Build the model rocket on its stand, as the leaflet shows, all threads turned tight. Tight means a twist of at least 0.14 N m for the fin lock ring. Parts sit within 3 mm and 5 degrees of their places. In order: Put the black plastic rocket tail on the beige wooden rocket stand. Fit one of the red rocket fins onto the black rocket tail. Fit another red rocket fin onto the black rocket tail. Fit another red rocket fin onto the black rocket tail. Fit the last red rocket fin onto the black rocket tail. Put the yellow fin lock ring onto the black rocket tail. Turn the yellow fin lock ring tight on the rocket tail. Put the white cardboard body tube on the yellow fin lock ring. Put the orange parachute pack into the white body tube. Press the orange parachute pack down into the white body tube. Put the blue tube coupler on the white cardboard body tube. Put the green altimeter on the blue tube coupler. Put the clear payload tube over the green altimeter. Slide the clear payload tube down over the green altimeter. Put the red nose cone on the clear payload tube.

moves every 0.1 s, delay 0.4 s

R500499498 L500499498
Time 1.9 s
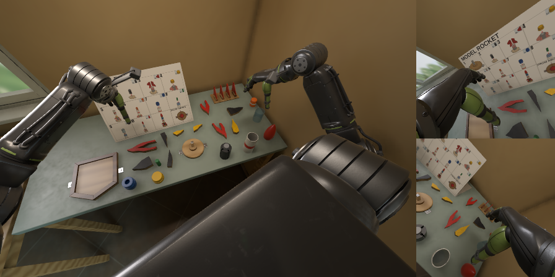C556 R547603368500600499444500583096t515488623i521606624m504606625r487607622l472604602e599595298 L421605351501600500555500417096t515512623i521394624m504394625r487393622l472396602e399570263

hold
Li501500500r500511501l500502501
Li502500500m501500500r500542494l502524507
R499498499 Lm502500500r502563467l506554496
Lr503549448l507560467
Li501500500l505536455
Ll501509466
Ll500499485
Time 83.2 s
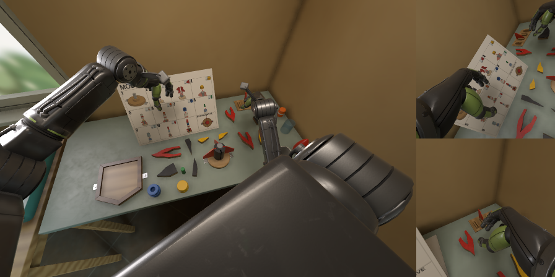C556 R545631390465583544568490573023t515528625i524566625m506566625r490540566l478539559e555626281 L459600360501600499469500405062t515492625i524415626m507415626r490460566l478461560e411562273

R514513539496521498500
R511516531496518498500
R506518517497512499500
R503516506499506499500
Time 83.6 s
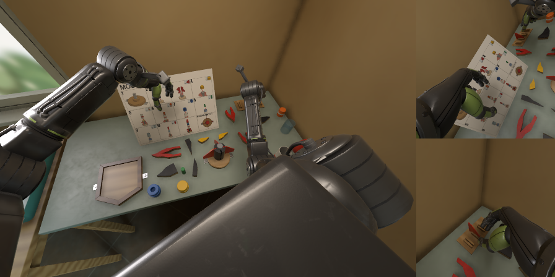C556 R553634411485587547589491545023t515528625i524566625m506566625r490540566l478539559e542620303 L459601360501600499469500405062t515492625i524415626m507415626r490460566l478461560e411562273

R501508500
hold
R499499498500500500500
hold
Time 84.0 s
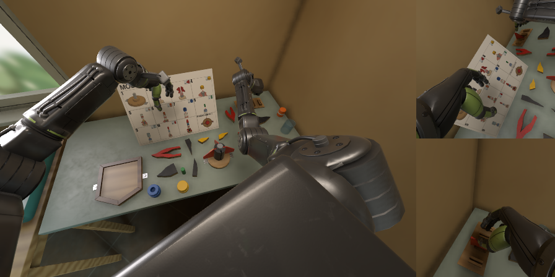C557 R559641424498590544598492520023t515528625i524566625m506566625r490540566l478539559e537608320 L459601360501600499469500405062t515492625i524415626m507415626r490460566l478461560e411562273

hold
hold
hold
hold
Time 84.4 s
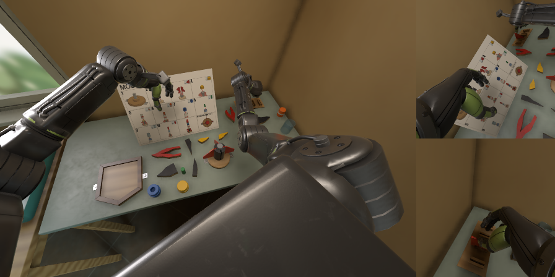C556 R559644425500590544598491518023t515528625i524566625m506566625r490540566l478539559e537607321 L459600360501600499469500405062t515492625i524415626m507415626r490460566l478461560e410562273

hold
R501498499
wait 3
R497510497500502500500
R494523497500503501500
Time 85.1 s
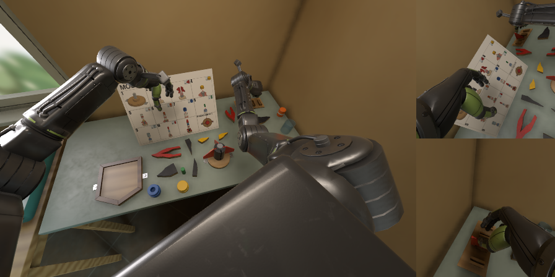C556 R559644425500590544598491518023t515528625i524566625m506566625r490540566l478539559e537607321 L459600360501600499469500405062t515492625i524415626m507415626r490460566l478461560e411562273

R495528497
R498524498
R500514498
hold
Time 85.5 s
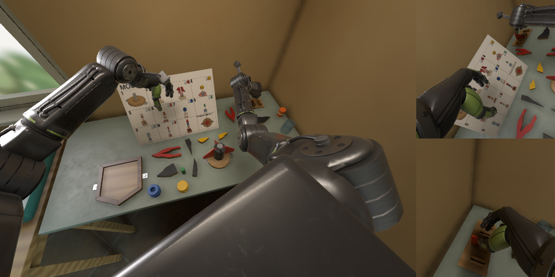C556 R558648424501590544598491517023t515528625i524566625m506566625r490540566l478539559e537606321 L459600360501600499469500405062t515492625i524415626m507415626r490460566l478461560e410562273

hold
hold
Rt500506500i500496500m500495500
hold
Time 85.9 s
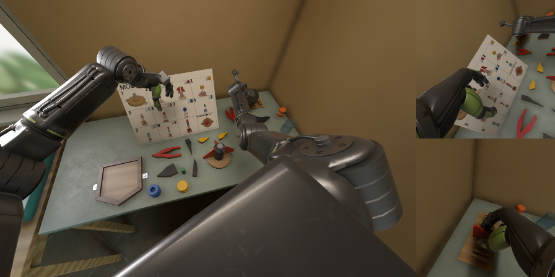C557 R558657424500590544598492516023t515528625i524566625m506566625r490540566l478539559e536606322 L459601360501600499469500405062t515492625i524415626m507415626r490460566l478461560e411562273

Rt500506500i500495500m500495500
Rt500506500i499495500m500495500
Rt500505500i499495500m500495500
Rt500506500i500495500m500494500
Rt500506500i500495500m500494500
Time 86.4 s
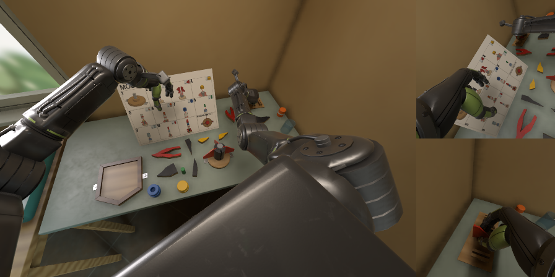C556 R558656424500590544598492516015t515532625i524563625m506562626r490540566l478539559e536606322 L459600360501600499469500405062t515492625i524415626m507415626r490460566l478461560e411562273

Ri500495500m500495500
Rt500503499i500499500m500498499
Rt502518493i498493497m499492495r500500499l501500499
Rt504532484i497487493m499486491r500500497l501500497
